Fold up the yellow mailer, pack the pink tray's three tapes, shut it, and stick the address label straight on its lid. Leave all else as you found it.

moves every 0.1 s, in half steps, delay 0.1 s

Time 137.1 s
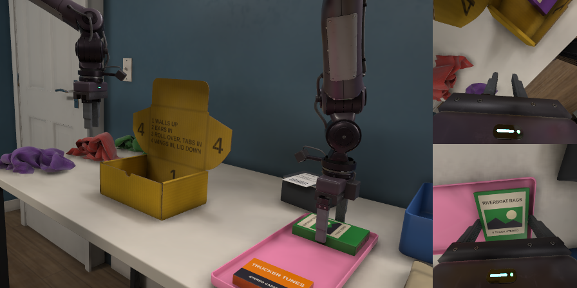C511 R569577422502600502563497578101e541451377 L412538492500600500487500401030e347432489

R493510490
hold
R493510490496500504494
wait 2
R493466490
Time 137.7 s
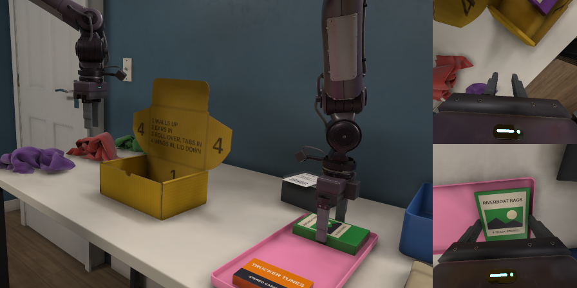C511 R569577422502600502563497578101e541451377 L412538492500600500487500401030e347432489

R490422489
R488394499e537426462
R471396496498502501500
R446412495500514500500
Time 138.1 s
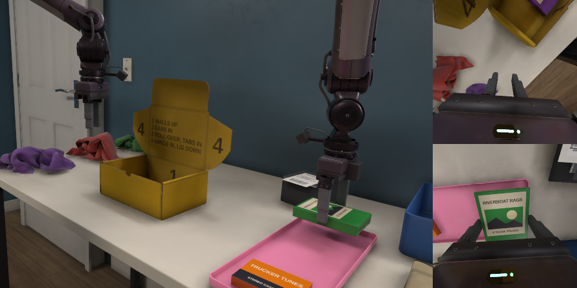C511 R567563421500600500563500578100e547441370 L413538492500600500487500401030e347432489

R422436496500528500500
R406462495500542500500
R401482498501552502500
R395494496499556503500
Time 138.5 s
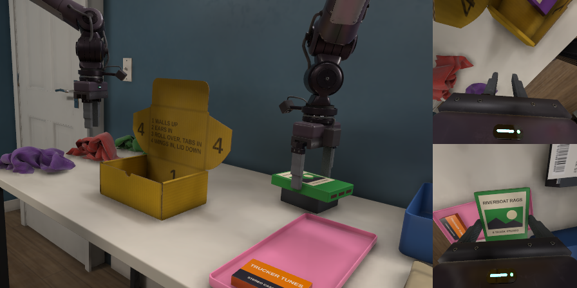C511 R549549420501600500580499560100e550435359 L412538492500600500487500401030e347432489

R395498496498556501500e496518509
R394498499500556500500e494520519
R394498503500558500500e492524524
R395500514501558502500e487532538
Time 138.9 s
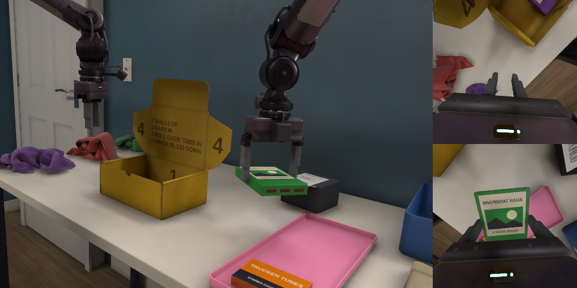C511 R526548420500600500598500521100e548440362 L412538492500600500487500401030e347432489

R399500526501556502500e483536551
R404498536500556500500e476540563
R410498547500558500500e469540571
R415498558501558502500e460540578
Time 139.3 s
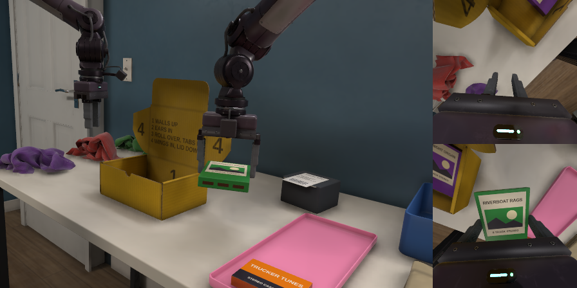C511 R507548426500600500599500484100e545446371 L412538492500600500487500401030e347432489

R420498564500554500500e454536579
R423498565500546500500e446532580
R424498567500536500500e443526578
R425498569500522500500e438520578
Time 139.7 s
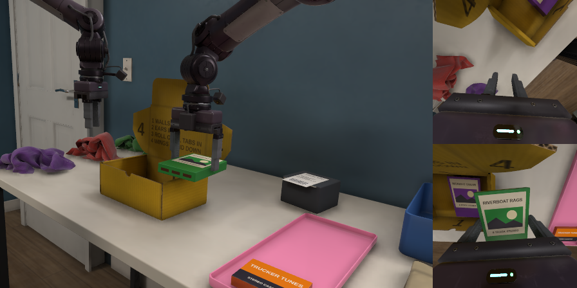C511 R489548440500600500584500446100e535454388 L412538492500600500487500401030e347432489

R425498569e433512576
R425498569503500501500e428508571
R430498562e429502564
R457498535e454500538
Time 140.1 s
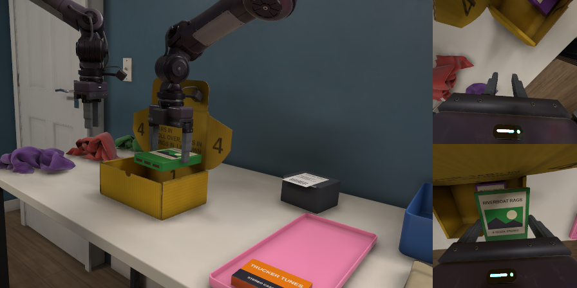C511 R472548456500600500579500438100e521457404 L412538492500600500487500401030e347432489

R487496509
hold
hold
hold
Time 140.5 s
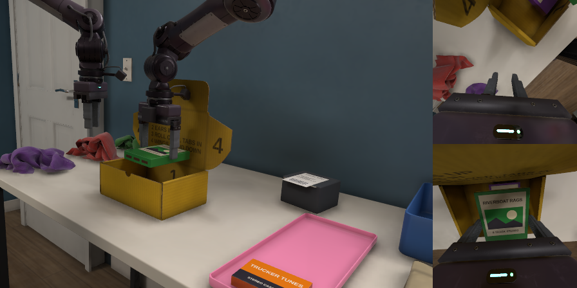C511 R467548460500600500579501439100e515457409 L412538492500600500487500401030e348432489

hold
R505528502
R512556505499500498500
R510566502
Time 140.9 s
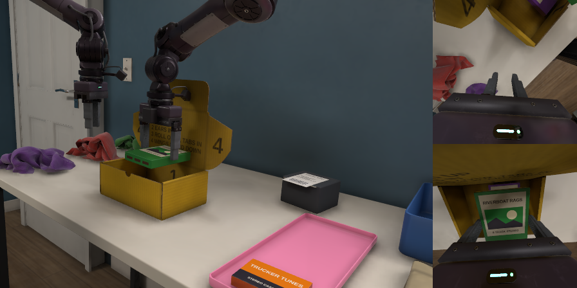C511 R468553461500600500579500439100e513459409 L412538492500600500487500401030e347432489

R504564500
R504564498
R502562499
R502548499
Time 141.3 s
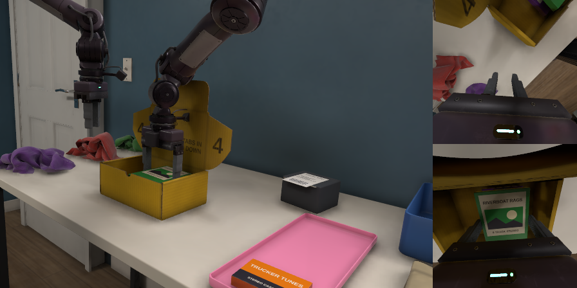C511 R469567462500600499579499439100e507465408 L412538492500600500487500401030e347432489

R501532497500500500510
R501518497
R501516497
hold
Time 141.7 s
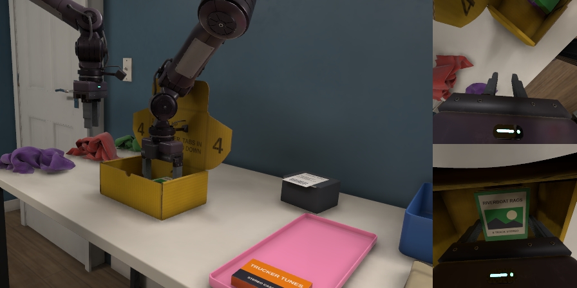C511 R469572462501600499579498439101e504465409 L412538491500600500487500401030e348432489

hold
hold
R500494496503500501500
hold
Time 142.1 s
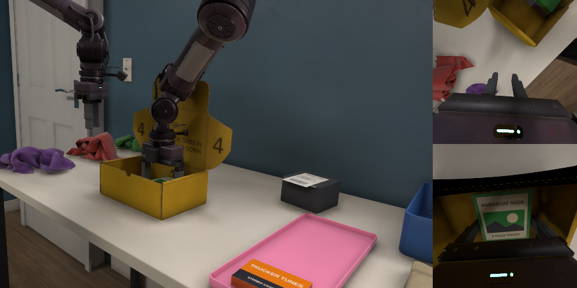C511 R469574462500600499579499439110e504466409 L412538492500600500487500401030e348432489

hold
hold
hold
R499456498e521480507
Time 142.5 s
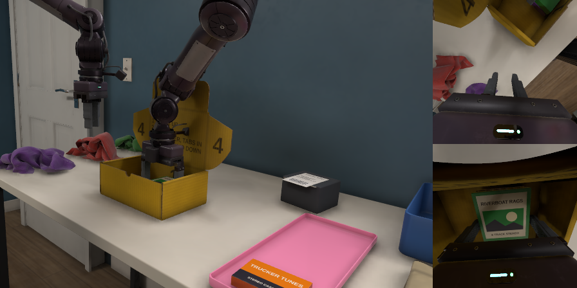C511 R469574462500600500579500439110e505466408 L412538492500600500487500401030e347432489

R500414496500500500466e543466505
R511402481e555466493
R522412464e559472480
R539440443e564480462
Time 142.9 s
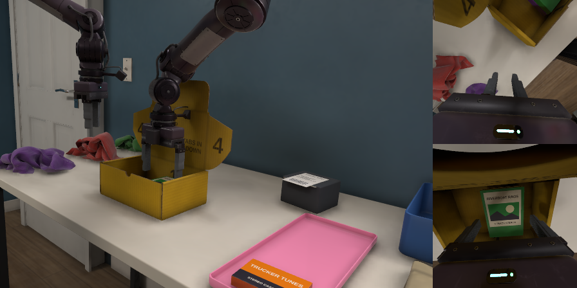C511 R469560461500600500579500439110e513461408 L412538492500600500487500401030e347432489

R551470423500498500500e566486445
R558488415500478500500
R559496412498456501500
R557500413498448501500
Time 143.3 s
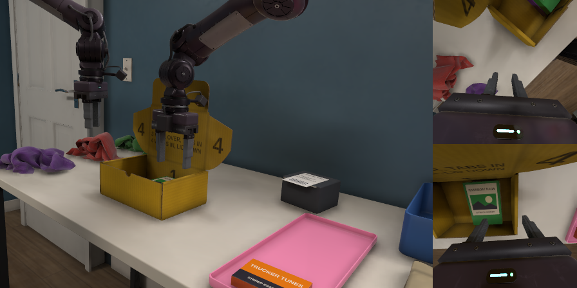C511 R481551444500600500586500448076e532456392 L412538492500600500487500401030e347432489

R556500414500446500500
R557498416500446500500e548466431
R557498416500446500500e544460431
R557500413500446500500
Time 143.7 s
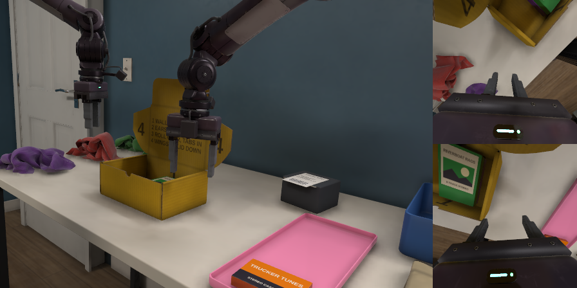C511 R494551426500600500599500487076e543448376 L412538492500600500487500401030e347432489

R557500413500446500500
R557500416500446500500
R557500416499446498500
R557500416499446498500e511460419
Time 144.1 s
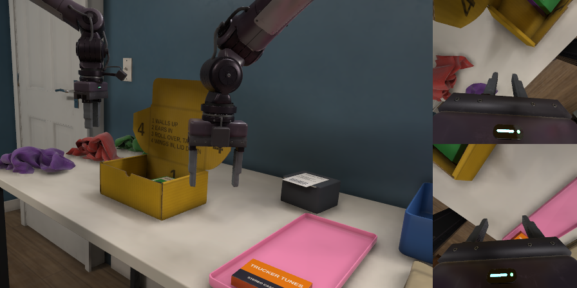C511 R505551410500600500597500522076e548443361 L412538492500600500487500401030e347432489

R557500416500446500500e505456415
R557498416500446500500
R556500414500446500500
R555508417500450500500
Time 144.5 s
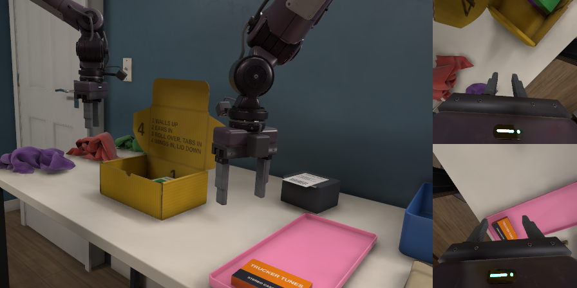C511 R517551392500600500581500559076e548433342 L412538492500600500487500401030e347432489

R550520421500458500500
R541548439500474500500
R525568461e497526504
R512548483e499526507
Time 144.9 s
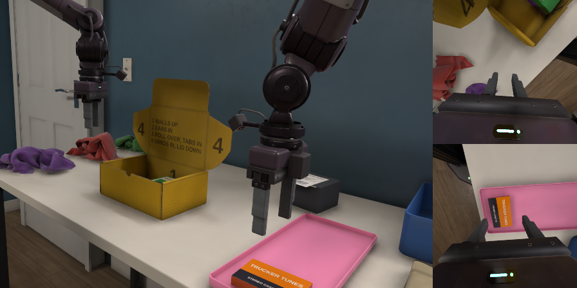C511 R528557375500600500560500580076e545430328 L412538491500600500487500401030e347432489

Re500510504
hold
hold
hold
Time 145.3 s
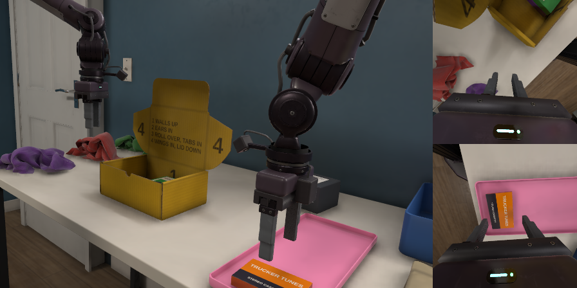C511 R530563374500600500559500581076e545433329 L413538492500600500487500401030e347432489

hold
R496518497
R493536495
R491544491500498500500
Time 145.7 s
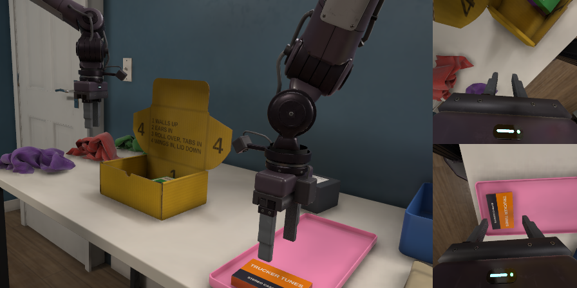C511 R530564373500600500559500580076e545434330 L412538492500600500487500401030e347432489

R491542491
R494534492
R496528497
R497524499
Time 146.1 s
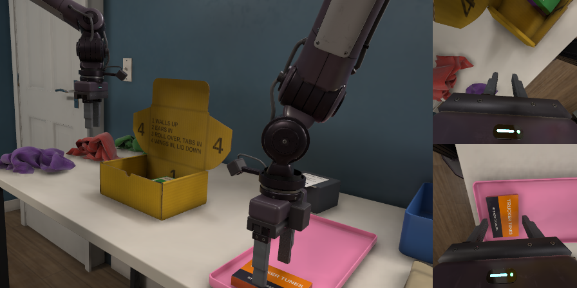C511 R528574372500600500559500581076e545440336 L412538492500600500487500401030e347432489

R499522498
R500514500
hold
hold
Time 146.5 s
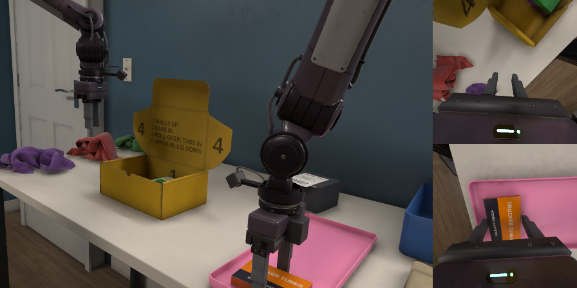C511 R528578372500600500559500581076e545442338 L412538492500600500487500401030e347432489

R499498498500500500487
hold
hold
hold
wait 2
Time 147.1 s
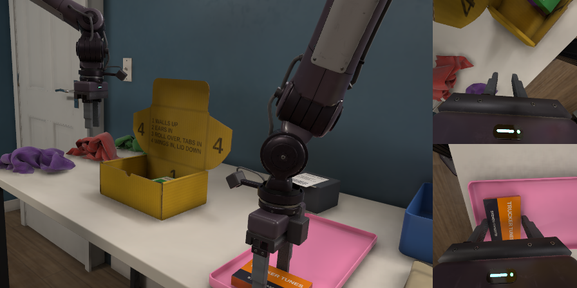C511 R528578372500600500559500581069e545442338 L412538492500600500487500401030e347432489

hold
R499500498502500499493
R499500498502500499504
hold
R499500498500500500500
